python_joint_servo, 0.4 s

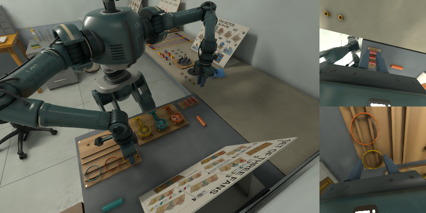R joints 92 55 -116 112 -98 67 -17, 406 -244 14, 0 1 -100, -97 24 0, 59. L joints 111 68 -124 125 -90 74 130, 361 284 91, 0 -1 -100, 97 -25 0, 19. Torso joints 379. Base. Camera 730 -356 592, -54 48 -69, 67 74 -2
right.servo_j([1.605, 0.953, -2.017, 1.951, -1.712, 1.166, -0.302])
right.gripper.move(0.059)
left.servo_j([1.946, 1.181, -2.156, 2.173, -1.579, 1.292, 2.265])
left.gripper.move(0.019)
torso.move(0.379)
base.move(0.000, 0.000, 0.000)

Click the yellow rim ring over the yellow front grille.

right.servo_j([1.660, 0.898, -1.959, 2.052, -1.670, 1.252, -0.158])
right.gripper.move(0.049)
left.servo_j([1.945, 1.181, -2.156, 2.173, -1.579, 1.292, 2.264])
